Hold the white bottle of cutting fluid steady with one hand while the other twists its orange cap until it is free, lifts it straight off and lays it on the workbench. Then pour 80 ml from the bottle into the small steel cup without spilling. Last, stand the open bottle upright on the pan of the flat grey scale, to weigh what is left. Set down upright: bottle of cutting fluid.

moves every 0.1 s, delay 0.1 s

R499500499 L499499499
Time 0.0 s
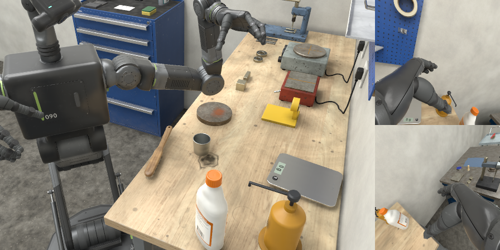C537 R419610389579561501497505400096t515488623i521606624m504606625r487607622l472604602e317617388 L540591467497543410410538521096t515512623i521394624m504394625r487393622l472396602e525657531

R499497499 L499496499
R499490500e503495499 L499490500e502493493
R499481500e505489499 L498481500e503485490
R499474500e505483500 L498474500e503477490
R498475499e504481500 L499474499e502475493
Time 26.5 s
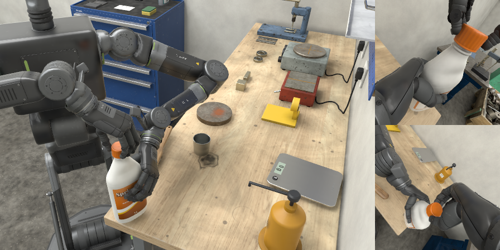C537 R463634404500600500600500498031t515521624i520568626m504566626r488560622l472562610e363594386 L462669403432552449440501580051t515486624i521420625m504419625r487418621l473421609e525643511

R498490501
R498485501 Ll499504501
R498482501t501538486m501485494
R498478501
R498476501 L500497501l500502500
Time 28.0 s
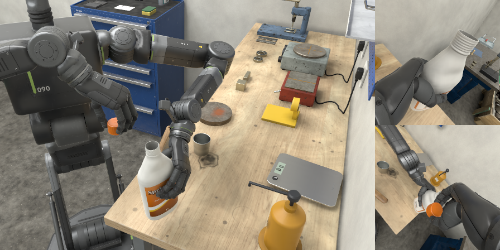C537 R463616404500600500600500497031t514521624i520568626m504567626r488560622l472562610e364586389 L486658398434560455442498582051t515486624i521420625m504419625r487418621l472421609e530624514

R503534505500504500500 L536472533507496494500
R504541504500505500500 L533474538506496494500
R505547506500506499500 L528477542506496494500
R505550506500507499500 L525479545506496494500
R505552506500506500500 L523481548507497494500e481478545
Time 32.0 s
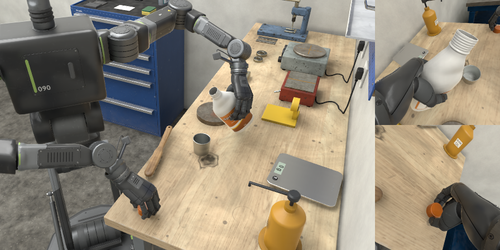C537 R473698411500600500595500469036t514518624i520570626m503569626r488562622l472563610e378628391 L542671497469595494457492590051t515486624i521420625m504419625r487418621l473421609e493608575

R495473500t501494500i500510500m500510500r500513500l499516500 L506501503507500488500
R489469500t501490500i500514500m500514500r500518500l499520500 L505502503507501489500
R482466500t501491500i501511500m501512500l500517499 L505502503507500489500e499494500
R473466500m501507499r500512500l502509499 L504501502506500489500
R467469501t500498500 L503502502506500488500
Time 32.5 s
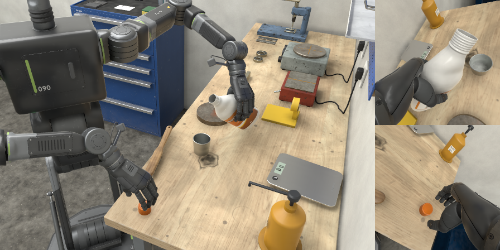C537 R469683411501600500595499468062t515508625i521585626m504585626r488581622l471587609e371618387 L547674500488599506456489589051t516486624i521420625m504419625r487419621l473422609e493603575

R467473502l501501500 L503502502506500489500
R472478502 L502503502506500491500
R477483501500500501500 L501502501505500493500
R483487500 L500502500503500494500
R490493500 L500500499502500495500t500458486r501506500l501503500
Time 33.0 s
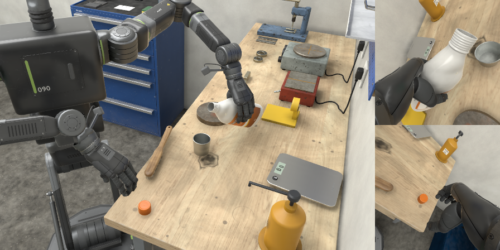C537 R456673412501600500595499468064t515507624i521586626m504586625r488587622l473589609e361611384 L549676501501599514454488588051t517486624i521419625m504419625r487419621l473422609e493600574

L500499500502500497500t503455485i499526495m500516497l500502500
hold
R499499499
hold
hold
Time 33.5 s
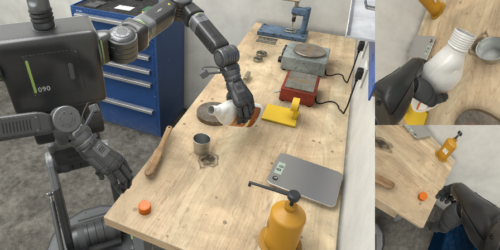C537 R453671412500600500595500468064t515507624i521586626m504586625r488587622l473589609e359610384 L549678502505599516454488588051t518486624i521420626m504420626r488420622l473423609e493599574

hold
hold
hold
hold
hold
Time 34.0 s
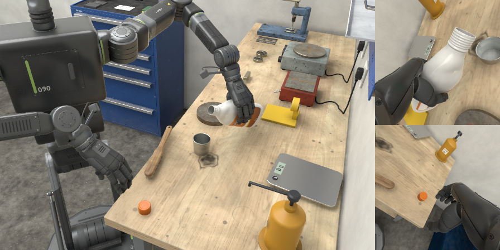C537 R453671412500600500595500468064t515507624i521586626m504586625r488587622l473589609e359610384 L549678502505599516454488588051t518486624i521420626m504420626r488420622l473423609e493599574

hold
hold
L499498498502501497500
L499499498503501495500
L498500498503501494500
